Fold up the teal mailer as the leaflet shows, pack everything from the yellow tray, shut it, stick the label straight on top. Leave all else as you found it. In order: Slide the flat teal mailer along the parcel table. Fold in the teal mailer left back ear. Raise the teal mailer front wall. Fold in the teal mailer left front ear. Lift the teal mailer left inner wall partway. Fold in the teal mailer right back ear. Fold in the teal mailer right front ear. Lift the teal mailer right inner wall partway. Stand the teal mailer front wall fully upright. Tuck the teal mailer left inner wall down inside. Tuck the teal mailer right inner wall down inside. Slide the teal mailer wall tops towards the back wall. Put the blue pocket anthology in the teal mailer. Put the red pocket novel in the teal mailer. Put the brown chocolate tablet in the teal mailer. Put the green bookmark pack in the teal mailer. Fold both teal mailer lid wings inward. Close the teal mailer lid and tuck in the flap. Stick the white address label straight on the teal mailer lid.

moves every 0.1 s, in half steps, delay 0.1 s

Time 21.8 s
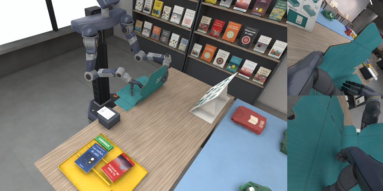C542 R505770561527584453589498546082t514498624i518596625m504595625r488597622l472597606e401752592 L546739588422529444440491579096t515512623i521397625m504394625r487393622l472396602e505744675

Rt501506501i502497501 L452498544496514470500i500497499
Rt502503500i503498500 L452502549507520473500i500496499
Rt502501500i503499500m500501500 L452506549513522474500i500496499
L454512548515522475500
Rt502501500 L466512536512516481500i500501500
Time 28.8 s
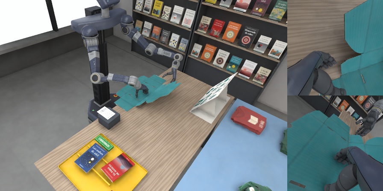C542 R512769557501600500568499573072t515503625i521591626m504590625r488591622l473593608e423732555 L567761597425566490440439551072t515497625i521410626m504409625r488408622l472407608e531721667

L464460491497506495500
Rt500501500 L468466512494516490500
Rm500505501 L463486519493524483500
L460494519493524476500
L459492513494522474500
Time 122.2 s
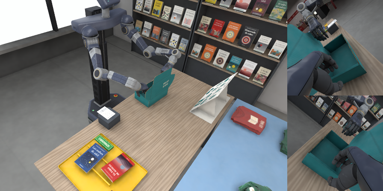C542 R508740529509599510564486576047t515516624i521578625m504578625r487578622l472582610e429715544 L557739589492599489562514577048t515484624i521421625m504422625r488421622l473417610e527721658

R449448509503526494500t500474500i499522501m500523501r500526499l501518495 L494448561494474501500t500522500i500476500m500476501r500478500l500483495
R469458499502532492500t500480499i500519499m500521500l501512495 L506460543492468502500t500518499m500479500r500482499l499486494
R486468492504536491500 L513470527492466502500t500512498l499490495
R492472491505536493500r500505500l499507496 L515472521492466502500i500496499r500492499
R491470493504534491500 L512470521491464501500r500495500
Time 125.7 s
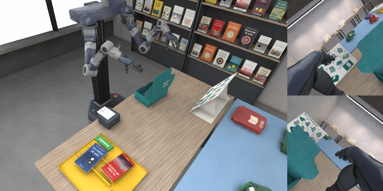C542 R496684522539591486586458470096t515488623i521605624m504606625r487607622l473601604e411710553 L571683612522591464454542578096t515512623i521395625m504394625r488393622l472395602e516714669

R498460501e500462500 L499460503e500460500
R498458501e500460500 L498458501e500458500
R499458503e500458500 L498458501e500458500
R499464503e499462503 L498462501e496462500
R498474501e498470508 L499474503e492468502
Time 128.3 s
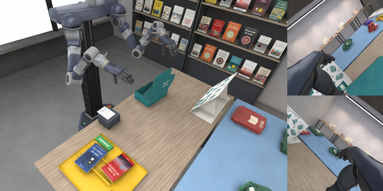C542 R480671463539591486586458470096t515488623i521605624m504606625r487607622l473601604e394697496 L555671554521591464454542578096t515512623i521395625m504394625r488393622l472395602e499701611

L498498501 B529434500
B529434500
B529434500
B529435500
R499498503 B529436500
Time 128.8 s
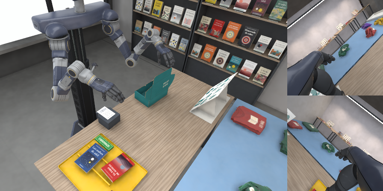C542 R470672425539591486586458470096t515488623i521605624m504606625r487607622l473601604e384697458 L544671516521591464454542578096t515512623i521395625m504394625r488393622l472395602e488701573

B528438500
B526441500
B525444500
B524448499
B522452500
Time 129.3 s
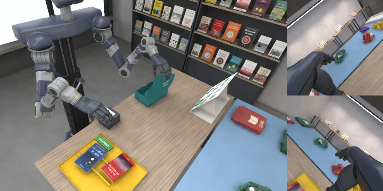C542 R460672391540591486586458470096t515488623i521605624m504606625r487607622l473601604e375697424 L535671482521591464454542578096t515512623i521395625m504394625r488393622l472395602e479701540

B519456500
B517461500
B515467500
B512473500
B509478500
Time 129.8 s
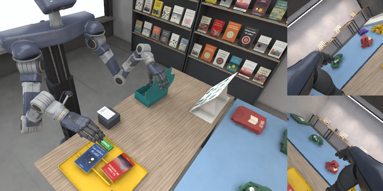C542 R454672370540591487586458470096t515488623i521605624m504606625r487607622l473601604e369697403 L529671461521591464454542578096t515512623i521395625m504394625r488393622l472395602e473701518

B507484500
B504491500
hold
hold
hold
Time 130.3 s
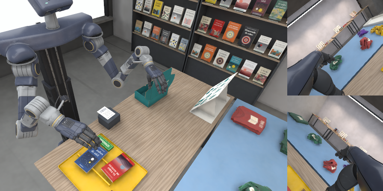C542 R453672365539591486586458470096t515488623i521605624m504606625r487607622l473601604e367697398 L528671456521591464454542578096t515512623i521395625m504394625r488393622l472395602e472701514

hold
hold
hold
hold
hold
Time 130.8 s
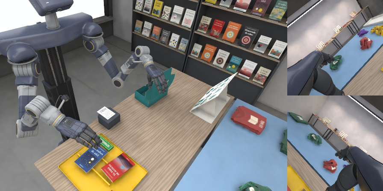C542 R453672365539591486586458470096t515488623i521605624m504606625r487607622l473601604e367697398 L528671456521591464454542578096t515512623i521395625m504394625r488393622l472395602e472701514

hold
hold
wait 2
Lt500503499i500495498m500498499
Lt500510496i500487494m500492496r500496498l500499499
Lt500518489i500480487m500486491r500492495l499493495
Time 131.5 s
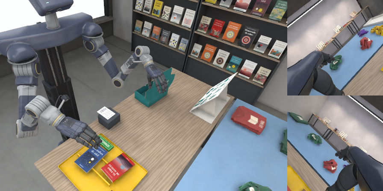C542 R453672366539591486586458470096t515488623i521605624m504606625r487607622l473601604e367697398 L528671456521591464454542578096t515518621i521389622m504389623r488391621l472396602e472701514

Lt499519486i500480485m500485489r500482488l498487490
Lt500514487i500487489m500485488r500481486l498484486
Li500493493m500489492l498485486
Lm500493495r500493494
hold
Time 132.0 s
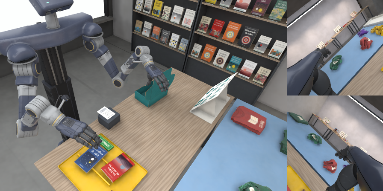C542 R453672366539591486586458470096t515488623i521605624m504606625r487607622l473601604e367697398 L528671456521591464454542578096t515536606i521371608m503371609r488371606l470378587e472701514

Ll499497496
Lr500499499
hold
L485510495501498502500t500495506i500507506m501508507r500508507l502505506
L459534478505494504500t500488510i500512510m501513510r500512510
L437550463506492506500i500512509m500512509r500512510l501505505
L429556458506492506500t500491506i500505504m500506504r500506504l500505504
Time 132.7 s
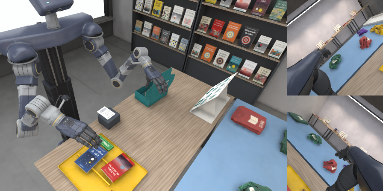C542 R453672366539591486586458470096t515488623i521605624m504606625r487607622l473601604e367697398 L522676453520592467451539578096t515528613i521379615m504379616r488378612l472383592e466705514

L430556460507492505500t500498503m500501500r500503502
L433556460507492505500t500496501i499505502m500503500
L433556460507492508500t500503498i500502502m500501501
L433558460507492508500t500501499i500501501
L433556460506492506500t500497501i500501500
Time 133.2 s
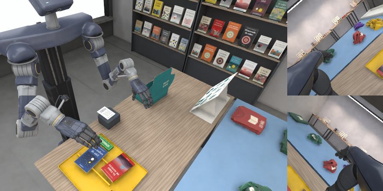C542 R453672366539591486586458470096t515488623i521605624m504606625r487607622l473601604e367697398 L504692442517595474443531576096t515523617i521384619m504384619r488383616l472389598e451712515

L430556460506492506500t500484505i500509503m500505501
L432558459507492508500t500499500i500499500m500501500l499497497
L433558460509492507500t500504499i500497499m500499500
L433556460507490505500
L433556460506490506500
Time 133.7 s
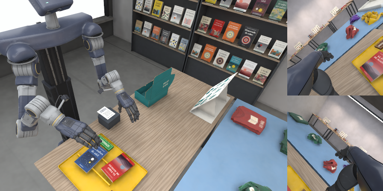C542 R453672365539591486586458470096t515488623i521605624m504606625r487607622l473601604e367697398 L485708431513598482435522573096t515520618i521385619m504384620r488383616l472389598e443714516

L433558460507492508500
L434558462507492508500
L434556462506492506500
L433556460506492506500
L433556460507492508500
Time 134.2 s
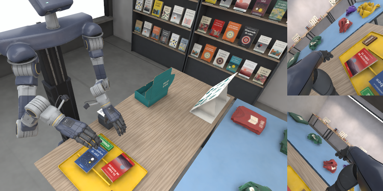C542 R453672365539591486586458470096t515488623i521605624m504606625r487607622l473601604e367697398 L467724420509599490428513568096t515522618i521384618m504384620r488383616l472389598e441714512

L433556460507492508500
L433556460506492506500
L434556462506492506500
L434556462507492508500
L434556462507490508500
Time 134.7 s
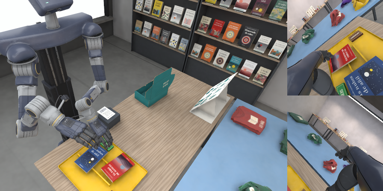C542 R453672365539591486586458470096t515488623i521605624m504606625r487607622l473601604e367697398 L448740409503600497422504563096t515522618i521384618m504384620r488383616l472389598e440710501

L447544469505492504500
L473520486
hold
L500498504
hold
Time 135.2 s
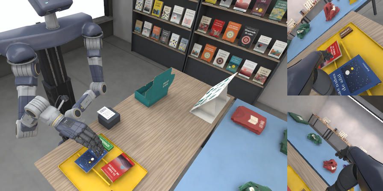C542 R453672365539591486586458470096t515488623i521605624m504606625r487607622l473601604e368697398 L439748403501600500419500559096t515522618i521384618m504384620r488383616l472389598e438708495

hold
hold
hold
hold
hold
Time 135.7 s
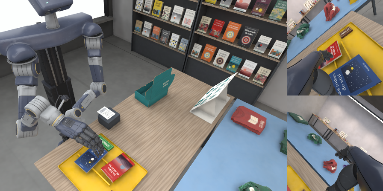C542 R453672365539591486586458470096t515488623i521605624m504606625r487607622l473601604e367697398 L439748403500600500419500559096t515522618i521384618m504384620r488383616l472389598e438708495

hold
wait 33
L498504501
L494538494
L489570485
L491572489
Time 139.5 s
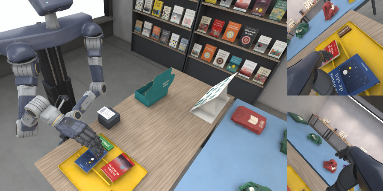C542 R453672365539591486586458470096t515488623i521605624m504606625r487607622l473601604e367697398 L438756402500600500419500559096t515522618i521384618m504384620r488383616l472389598e437707494

L497556495498500501500
L498548501
L499542503
L500526504
hold
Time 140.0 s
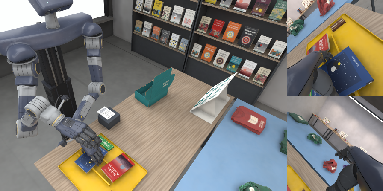C542 R453672365539591486586458470096t515488623i521605624m504606625r487607622l473601604e367697398 L437769401500600500419500559096t515522618i521384618m504384620r488383616l472389598e436707493

hold
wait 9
Lt500492504i500508505m500509505r500509505l500510506
Lt500488506i500511507m500512506r500512506
Lt500488506i500512506m500512505r500512505
Lt500498501i500501500m500512502r500511502l499503502
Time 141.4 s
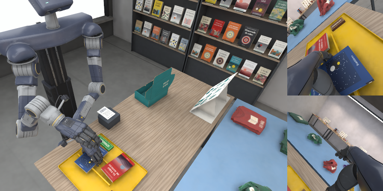C542 R453672365539591486586458470096t515488623i521605624m504606625r487607622l473601604e367697398 L437768401500600499419500559096t514518621i521388622m504392625r488392621l473401605e436707493

Lt501490503i500508503m500499500r500502501l499497498
Lt500488503m500497499r500501500l499496498
Lr500501500
Lm500500499r500501500
hold
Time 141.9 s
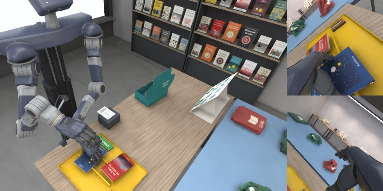C542 R453672365539591486586458470096t515488623i521605624m504606625r487607622l473601604e367697398 L437768400501600499419501559096t516515622i521388622m504392624r487393621l472398604e436707493

Lt498491502i500510503m500502500r500504501
Lt498490503i500511504
Lt498488503m500502501
hold
Lt498485504
L499492505t498484503m500502500
L500472504t499483504i500512504
L499454503t499482504r501504501
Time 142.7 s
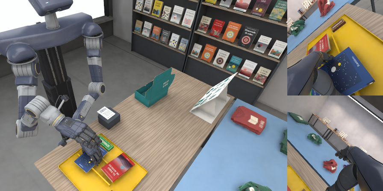C542 R453672365539591486586458470096t515488623i521605624m504606625r487607622l473601604e367697398 L437766401500600499419501559096t515514622i521391623m504392624r487393620l472398604e436707494

L499448503m500505501r501506502
L500460504t501481504i500510502m500510502r500503501l500504502
Lt502484502i500509500m500511501
L499494503t501507499i500492498m500503500r499501499l500498499
Lt500513497i500490497m500500499r500503499l500498499
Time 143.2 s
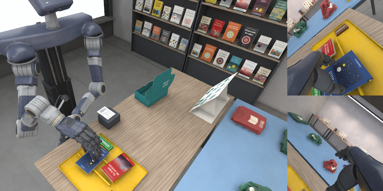C542 R453672365539591486586458470096t515488623i521605624m504606625r487607622l473601604e367697398 L437758401500600500419500559068t515490627i521410628m504404626r488399622l472401605e436707494

Lt500506499i500493499m500501500l500501501
Lt500487501i500506501m500506500
Lt500499500i500500499m500501500
Lt500508499i500499499m500498500
hold
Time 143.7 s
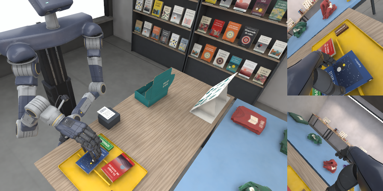C542 R453672365539591486586458470096t515488623i521605624m504606625r487607622l473601604e367697398 L437757401500600500419500559078t515497626i521404626m504405625r488402621l472403606e436707494

Lt500506499m500498500
Lt500502499
hold
hold
hold
hold
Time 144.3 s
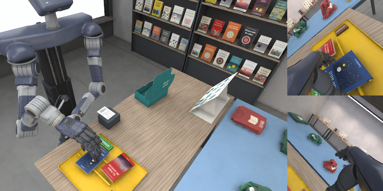C542 R453672365539591486586458470096t515488623i521605624m504606625r487607622l473601604e367697398 L437757401500600500419500559086t515504624i521403626m504403625r488402621l472403606e436707494

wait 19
L501498502t500506499i500493499m500493500r500494500l500494497
L503500501t500514496i500485495m500484497r500486497l500489494
L504500500t500517493i500483492m500484494r500485495l500485490
L504500500t500513494i500491494m500488494r500488495
L504500500i500493495r500493497
L504500500
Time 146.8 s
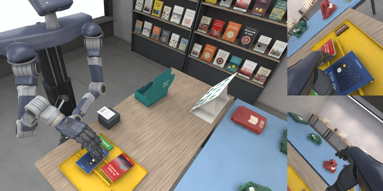C542 R453672365539591486586458470096t515488623i521605624m504606625r487607622l473601604e367697398 L438758400500600500419500559096t515522618i521386620m504384619r488384616l473390598e437707493

hold
L503498501
L504500500
L504500500
L504500500l499497497
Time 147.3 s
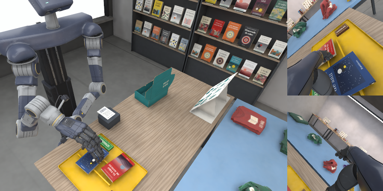C542 R453672365539591486586458470096t515488623i521605624m504606625r487607622l473601604e367697398 L439758399500600500419500559096t515523617i521384618m504383619r488383616l473390598e437707493

L503502501
L501520502
L501538502
L499546503500500500500
L499542503
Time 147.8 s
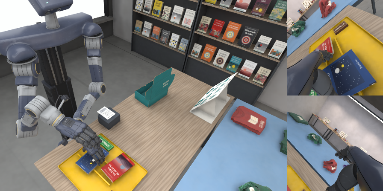C542 R453672365539591486586458470096t515488623i521605624m504606625r487607622l473601604e367697398 L440765399500600500419500559096t515523617i521384618m504383619r488383616l473390598e436706492

L499526503
hold
hold
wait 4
L502498503
Ll499497497
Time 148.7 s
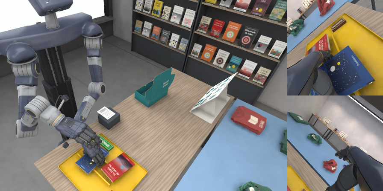C542 R453672365539591486586458470096t515488623i521605624m504606625r487607622l473601604e367697398 L440769399500600500419500559096t515523617i521384618m504383619r488383616l473389598e436706492

hold
hold
Lt500499500i500501501m500501501r500503502l499501501
Lt500491505i500509506m500510506r500511506l499509506
Lt500488506i500511506m500512506r500513505
Li500514505m500512504r500513503
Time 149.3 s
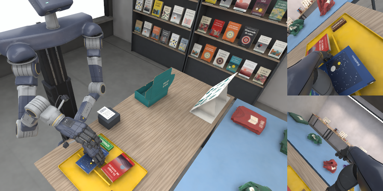C542 R453672365539591486586458470096t515488623i521605624m504606625r487607622l473601604e367697398 L440769399500600500419500559096t514518620i521389622m504391624r488392621l472396603e436706492

L499500503t501502499i500503501m500511501r500510501l500505503
Lt500487503i500506502m500499499r500503501l500501500
Lt499470506i500511504m500500501r500500501l500499500
Lt499456506i500519505m500503501
Lt499461504i500523506m500509501r500507502
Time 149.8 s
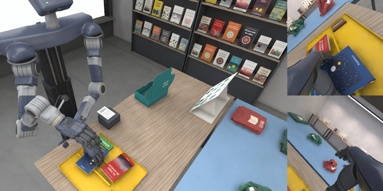C542 R453671365540591486586458470096t515488623i521605624m504606625r487607622l473601604e367697398 L440768399500600500419500559096t515513622i521389622m504393625r487393621l472399604e436706492

Li500526506m500512501r501509502l500501500
Ll500498499
hold
hold
hold
Li499524506l500502501
